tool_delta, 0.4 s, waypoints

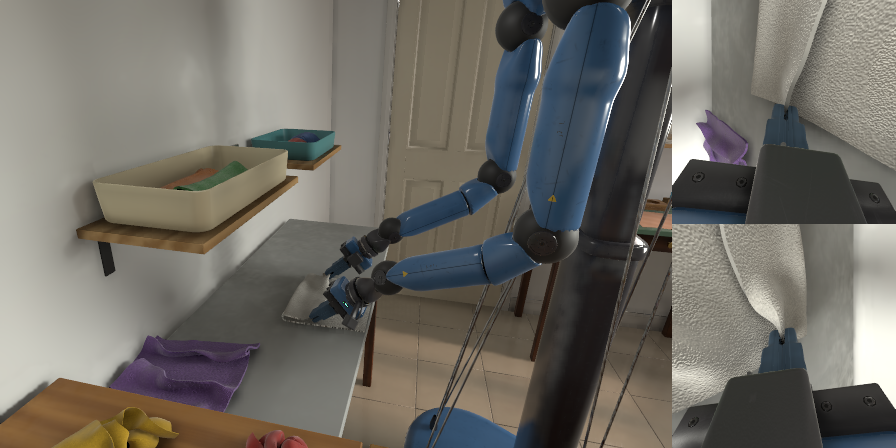R -4 543 1032, -77 64 3, -63 -77 14, 4. L -35 544 813, -71 64 30, 63 76 -14, 2. Base. Camera 577, 1 35 94, 100 -2 0

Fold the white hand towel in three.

R502500500500500500496 L497501499500500500498 B500500500
